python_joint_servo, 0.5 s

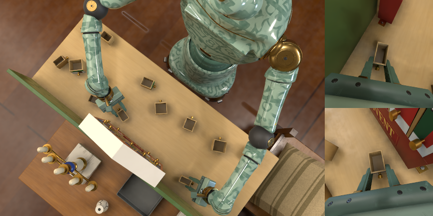R joints 87 39 -97 78 121 -52 -33, 600 -143 21, 16 55 -82, 96 -27 1, 35. L joints 69 29 -34 39 108 -101 -51, 656 301 26, 14 -55 -83, -97 -24 0, 29. Torso joints 254. Base. Camera 569 84 1335, -8 -6 -100, -62 79 0
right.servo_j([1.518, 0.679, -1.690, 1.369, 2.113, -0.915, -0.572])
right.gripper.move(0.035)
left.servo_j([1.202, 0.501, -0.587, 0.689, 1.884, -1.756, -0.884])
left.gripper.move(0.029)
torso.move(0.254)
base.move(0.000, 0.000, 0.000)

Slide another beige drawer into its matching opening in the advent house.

right.servo_j([1.545, 0.694, -1.687, 1.399, 2.116, -0.936, -0.538])
right.gripper.move(0.025)
left.servo_j([1.205, 0.522, -0.586, 0.744, 1.906, -1.791, -0.827])
left.gripper.move(0.000)
